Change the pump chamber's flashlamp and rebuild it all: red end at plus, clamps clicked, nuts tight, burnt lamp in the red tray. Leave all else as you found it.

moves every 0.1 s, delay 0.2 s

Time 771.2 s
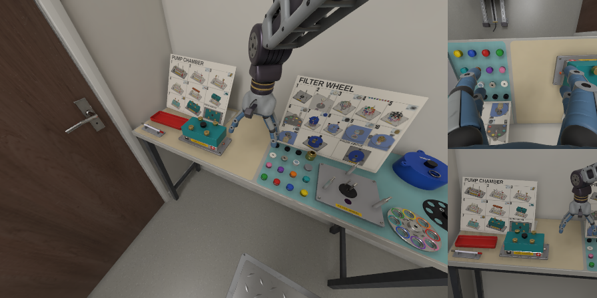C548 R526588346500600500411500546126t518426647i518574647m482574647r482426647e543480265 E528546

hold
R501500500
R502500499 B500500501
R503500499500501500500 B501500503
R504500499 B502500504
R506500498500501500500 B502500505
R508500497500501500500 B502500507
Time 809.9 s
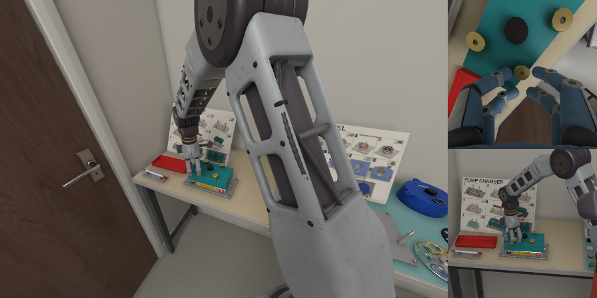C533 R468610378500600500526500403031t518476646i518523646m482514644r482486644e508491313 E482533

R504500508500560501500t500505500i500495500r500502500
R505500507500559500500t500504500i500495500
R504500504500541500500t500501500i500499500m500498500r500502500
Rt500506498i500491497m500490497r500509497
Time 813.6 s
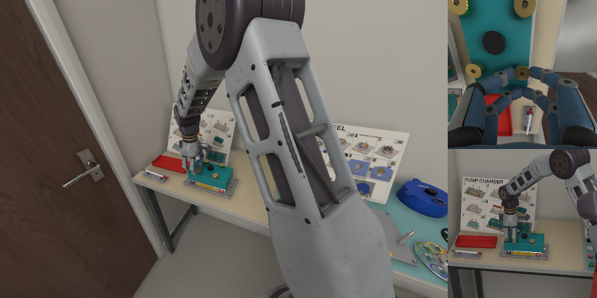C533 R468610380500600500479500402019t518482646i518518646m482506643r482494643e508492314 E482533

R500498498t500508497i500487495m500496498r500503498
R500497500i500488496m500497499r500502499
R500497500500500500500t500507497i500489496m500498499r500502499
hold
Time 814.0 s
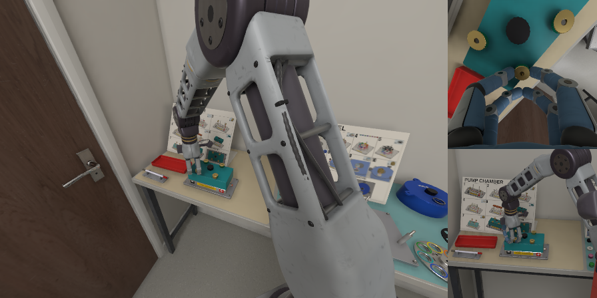C533 R468610378500600500529500404020t519482646i518518646m482506643r482494643e508491312 E482533

Rt500508497r500503499
Rt500510497i500486495m500495498r500505498
Rt500511496i500484494m500493497r500507497
R500498500
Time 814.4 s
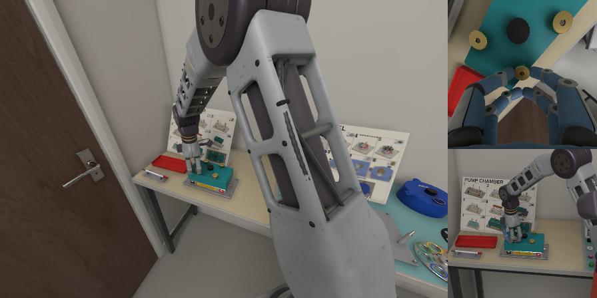C533 R468609378500600500529500404020t518482646i518518646m482506644r482493644e509490312 E482533

R502490500500501500500i500485494m500494497r500506497
R505483499500504500500t500510497i500486495m500495498r500505498
R514485496500512500500t500509497i500487495m500496498r500504498
R524492493500521500500
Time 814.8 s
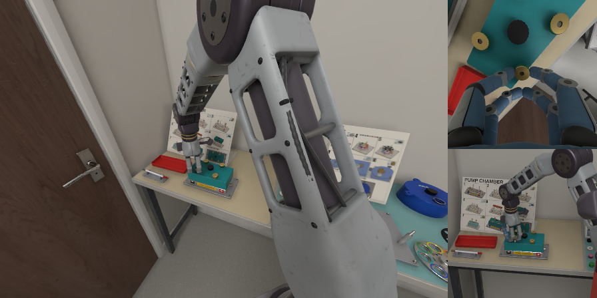C533 R469606378500600500528500404020t518482646i518518646m482506643r482494643e509490311 E482533

R537497489500531500500t500508497i500488496m500497499r500503499
R547499486500540500500i501489496m500498499r500502499
R556500484499547500500
R560500483499552500500t500507498i501490497
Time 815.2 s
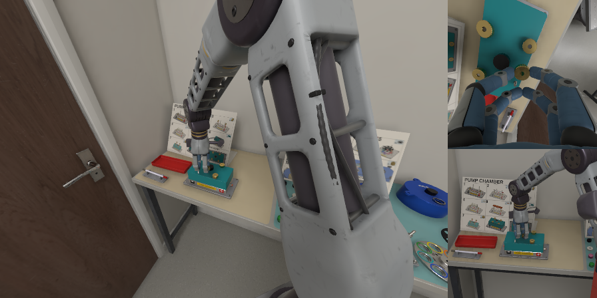C533 R481603374499600500490500400020t518482646i518518646m482506644r482493644e516485307 E482533

R561500482500553499500i501490497r500502500
R561500482500553499500m500498499r500502499
R562500483500553500500
R561500483499552500500t500506498i501491497m500499500r500501500
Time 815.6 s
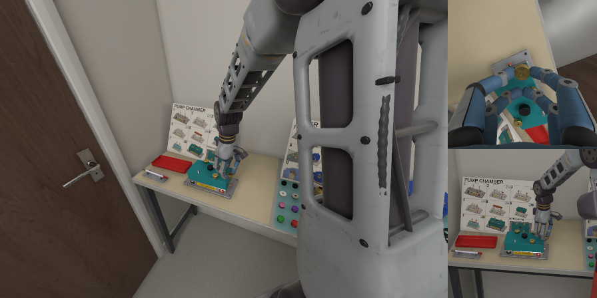C533 R507603367500600500424500435021t518482647i518518647m482506644r482493644e528479299 E482533

R556505484499549499500i501492497m500501500r500499500
R550512485500544499500t500505498i501492497
R539523489500534499500i501493498m500501500r500499500
R528533492499524499500t500506498i501491497m500499500r500501500
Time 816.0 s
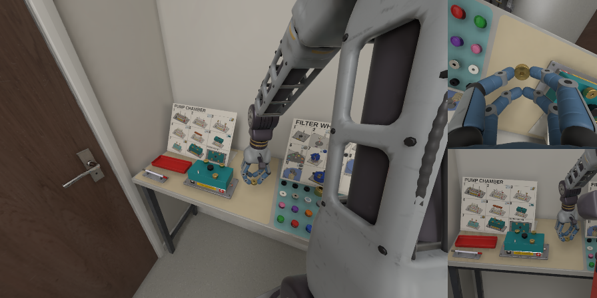C533 R530604360499600500400499498021t518482647i518518647m482507644r482492644e537476292 E482533

R516539496500514499500t500509497i501488496m500496498r500505498
R507539498500506500500t500510496i501486495m500494497r500506497
R502535500t500509497i501486495m500495498r500505498
R500527500i501487496m500496499r500504499
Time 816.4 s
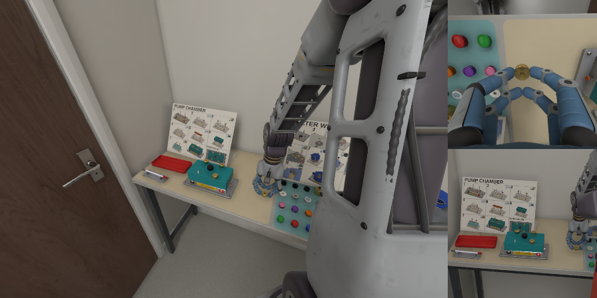C533 R543619356500600500407500537020t518482646i518518647m482506643r482493643e542479299 E482533

R500519499i501487496
R500513500t500506498i501490497m500497499r500503499
R500506500t500502499i500497499m500499499r500501499
Rt500499500i500501500m500500499r500500499
